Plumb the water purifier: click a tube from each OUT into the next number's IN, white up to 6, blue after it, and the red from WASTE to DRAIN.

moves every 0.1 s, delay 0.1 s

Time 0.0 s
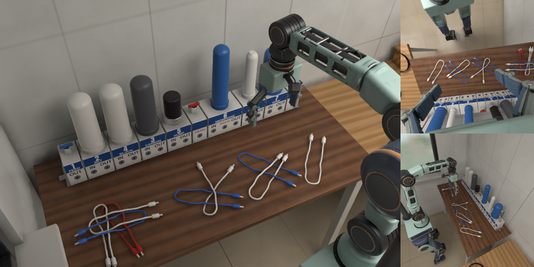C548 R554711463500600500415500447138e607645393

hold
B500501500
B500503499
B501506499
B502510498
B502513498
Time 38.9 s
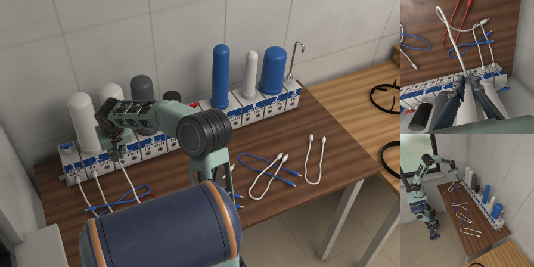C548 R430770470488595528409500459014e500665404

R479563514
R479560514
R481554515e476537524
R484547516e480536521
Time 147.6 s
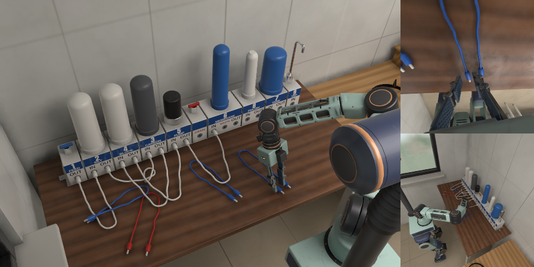C548 R572817477521595477575500566031e637716475

R500510501
R499507500
hold
hold
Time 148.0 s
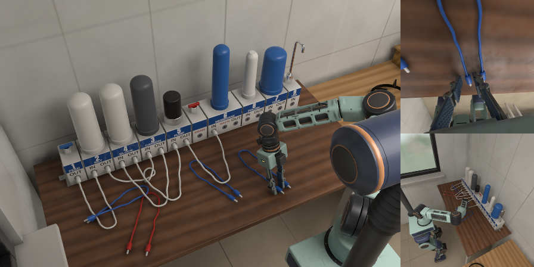C548 R572820477520595477575500566032e637718475

R499503501
R499502501501500500490
R499502501501500500490
R500502501501501500470
hold
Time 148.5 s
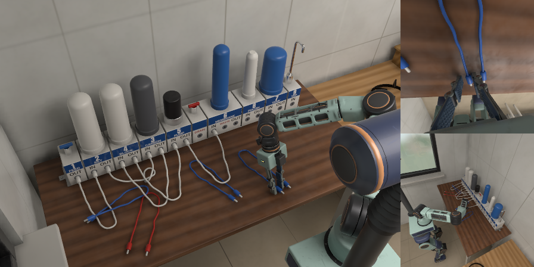C548 R572820476520595477575500566018e637718475

R501501501500500500500
hold
hold
hold
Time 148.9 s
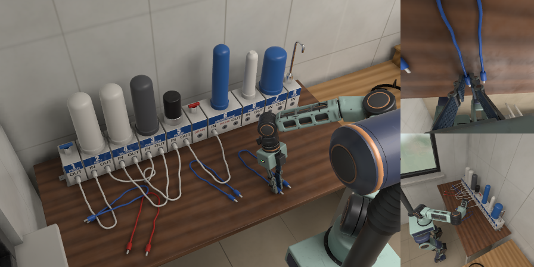C548 R572820477520595477576500566015e637718475

R501488501
R500475502501501500500
R498466504500508500500e505482494
R497462508499516500500e507483493
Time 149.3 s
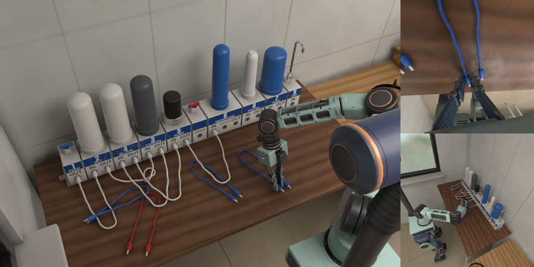C548 R572813477519595477577500564014e638712473

R496468511499523500500e507486493
R496478511500526500500e507491494
R496484513500527500500
R496487514500528500500
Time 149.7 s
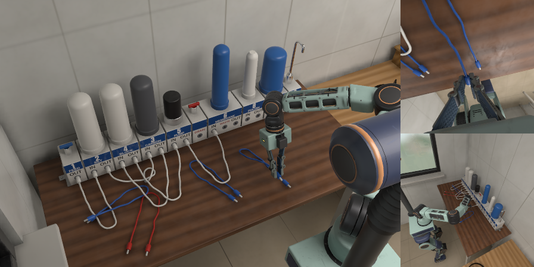C548 R570800482510595472594500534014e642707470

R495489515500528500500
R494491515500527500500
R494493516500528500500e506497496
R494494516500527500500e506498497
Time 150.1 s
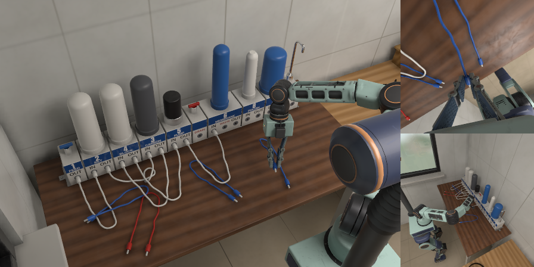C548 R568795489498595469600500491014e644704468

R494495517500528500500e505496496
R493497517501527500500e504494496
R493498516501527500500
R493498517501528501500
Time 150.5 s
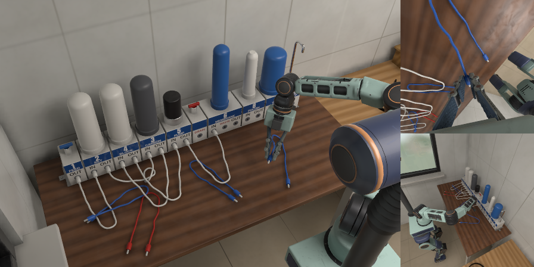C548 R565794496485595473587500451014e645702467

R493498517500527501500
R493499517500528500500
R493500517500527500500
R493500516501528500500e499492496
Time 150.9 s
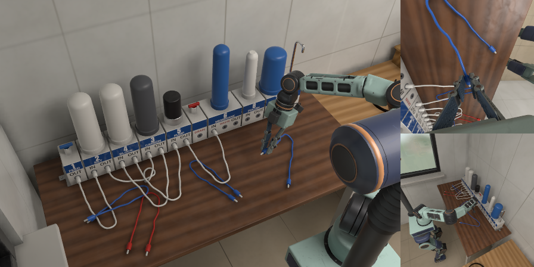C548 R562793504475595481559499419014e645698465

R492499517501528500500
R492500516501528501500
R492500516500528501500
R492500516500527500500
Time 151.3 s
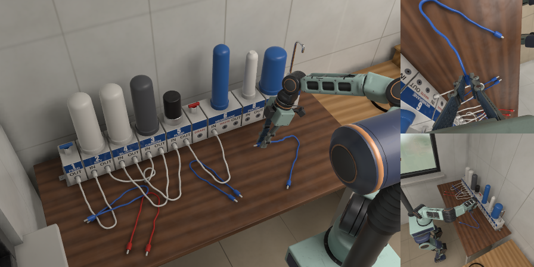C548 R559793511470595494521500402014e643693463

R492501517500528500500
R492501516501527500500
R492502516501527500500e481485498
R492502516500528500500
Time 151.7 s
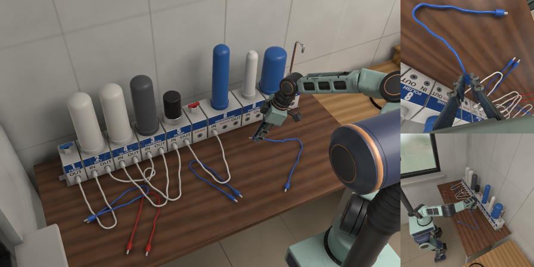C548 R556794518470595507479500402014e635687462

R492503516500528500500
R491504516501528500500
R491505516501528500500
R491507515500528500500
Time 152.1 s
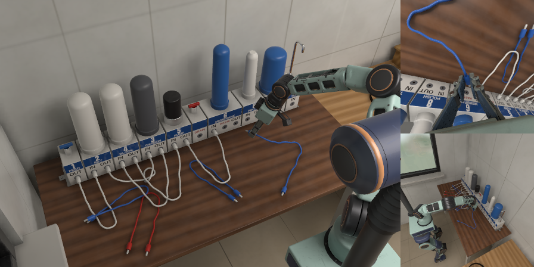C548 R552796525475595519441500419014e622681462

R491510516500528501500
R491513517501526500500
R489520521501522500500e466513509
R488525524500516500500
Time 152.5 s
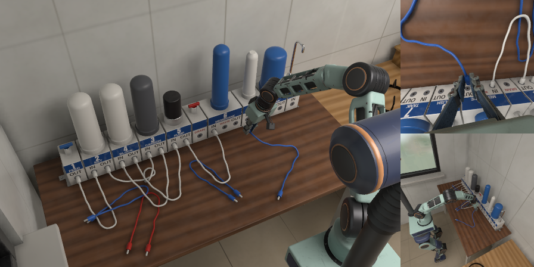C548 R548801533484595527414500449014e606682464

R490526522500508500500
R491523518
R493516514
R496509511
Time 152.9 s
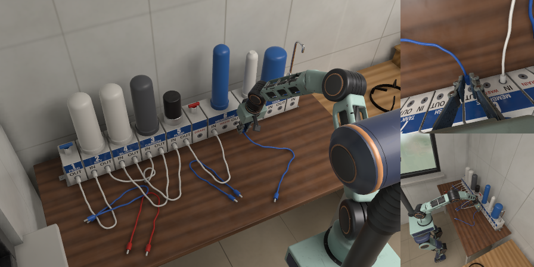C548 R544811542487595528409500459014e600693470

R498503506
hold
hold
R500500500500501500500
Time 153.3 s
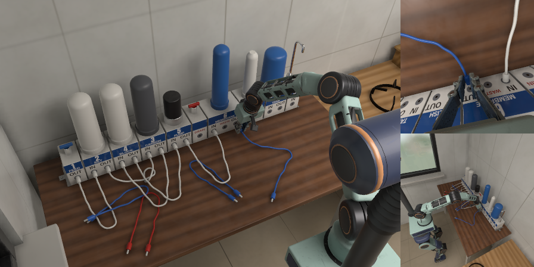C548 R543813544487595529409500459014e600694471

hold
hold
hold
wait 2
R499500502
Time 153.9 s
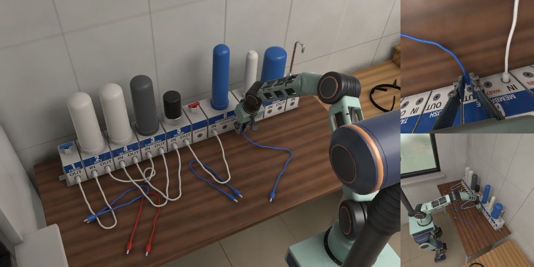C548 R543813544487595529409500459014e599694471

R498499504
R498499504
R498500503
R498499504
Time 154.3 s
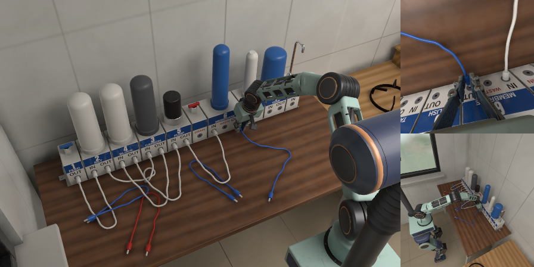C548 R542813546487595529409500459014e599696472

R498498504
R498499504
R498500505
hold
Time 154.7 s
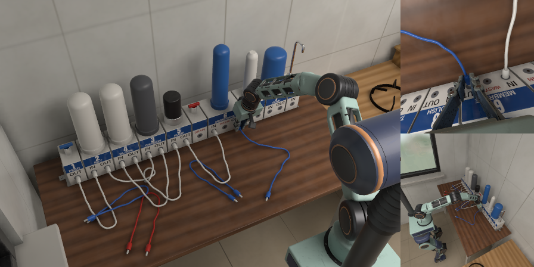C548 R541812547488595528409500459014e598697472

hold
hold
hold
hold
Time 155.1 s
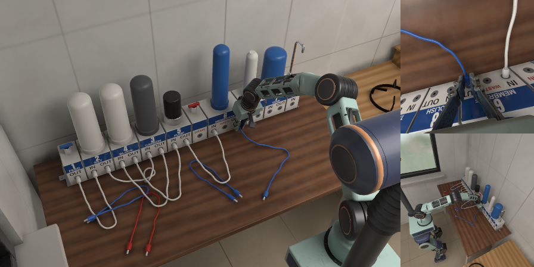C548 R541812548488595528409500459014e598697472

hold
hold
hold
R498499504
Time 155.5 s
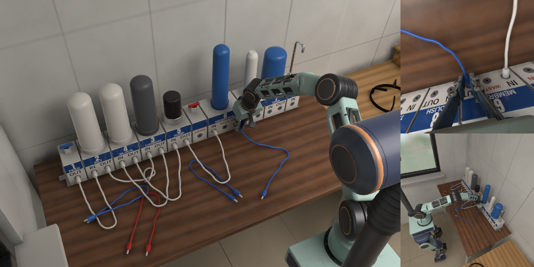C548 R541812548488595528409500459014e598697472

R496498507501500501500
R496497509502500501500
R495497511503500501500
R494496513504500502500
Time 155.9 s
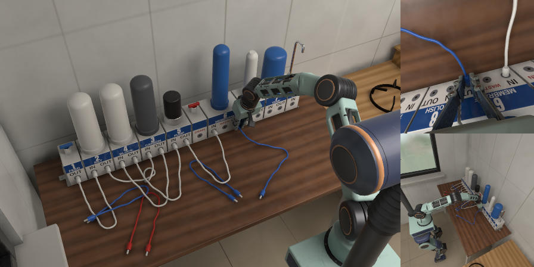C548 R540812549488595529409500459014e597699473

R494496513
hold
hold
R497496507503500502500
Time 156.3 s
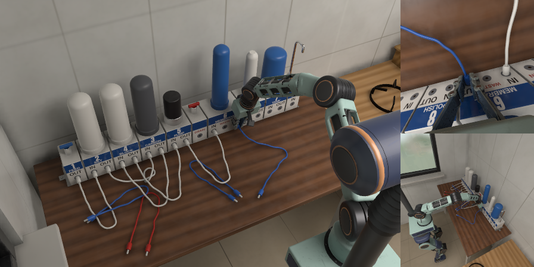C548 R540813550488595528409500459014e597700473

R499496502502500501500
R500497500
R501497497501500500500
hold
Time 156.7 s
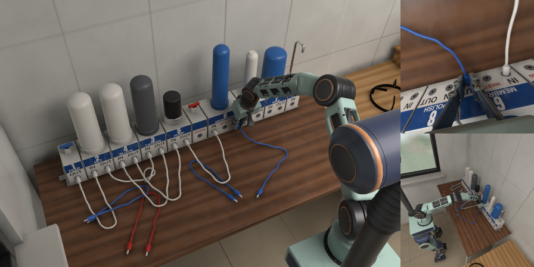C548 R540813550487595530409500459014e597698473

hold
hold
hold
hold
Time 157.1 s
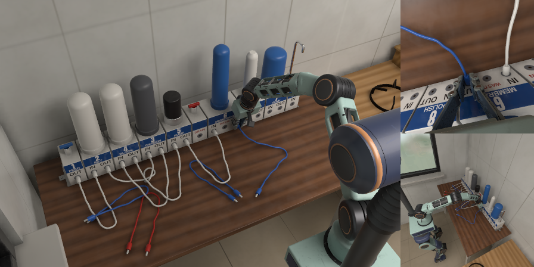C548 R540813550487595530409501459014e597698473

hold
hold
hold
hold
